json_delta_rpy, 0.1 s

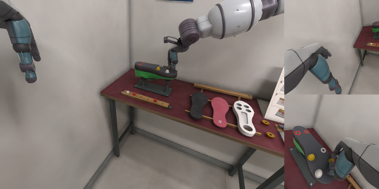R 657 -358 157, -1 1 -100, 87 -49 -2, 2, tips 25 42 133, 27 73 135, 8 56 79. L 536 269 336, 0 0 -100, -100 0 0, 119, tips 21 13 152, 30 -130 154, 6 -130 154. Base. Camera 86 195 497, 69 -43 -58, -50 -86 4

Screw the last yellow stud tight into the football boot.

{"right": {"position": {"x": -1.1, "y": 0.3, "z": 0.0}, "rotation": {"roll": 0.1, "pitch": 0.3, "yaw": -12.2}, "grip": 0.00}}
